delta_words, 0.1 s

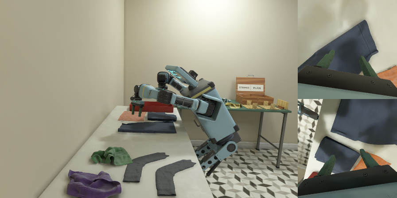R 126 378 1955, 1 100 0, -79 1 -61, 76. L -93 458 1724, -10 99 -11, -69 1 73, 76. Base. Camera 597, 0 19 98, 100 -3 0

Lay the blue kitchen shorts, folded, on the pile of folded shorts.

R left 17 down 10 near 10 tipnear 1 cw 4 L right 15 down 1 near 9 tipaway 1 ccw 4 B500500500
